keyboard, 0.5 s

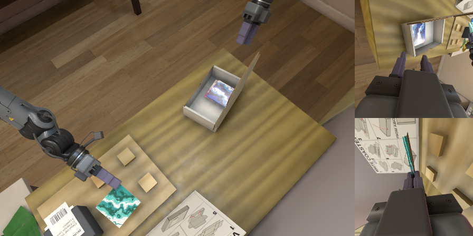R -217 698 92, 76 42 -50, -35 91 23, 7. L 222 635 591, -32 79 -52, -68 -57 -46, 40. Base. Camera 814, -3 91 41, 100 4 0

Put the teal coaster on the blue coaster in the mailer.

R> d89 r14 w101 q38 j3 x7 L> d23 r22 k11 e16 l8 x10
